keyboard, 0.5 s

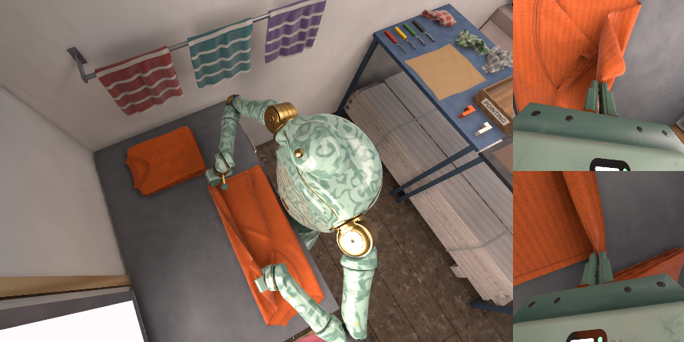R -192 1156 393, -34 93 -18, -82 -38 -42, 5. L 49 1089 -26, -12 99 -7, -88 -14 -46, 5. Base. Camera 1996, 1 93 37, 100 -1 0

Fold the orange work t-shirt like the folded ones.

R> d15 f13 w8 k2 e1 j4 z2 L> d41 f38 w19 k1 j2 z2
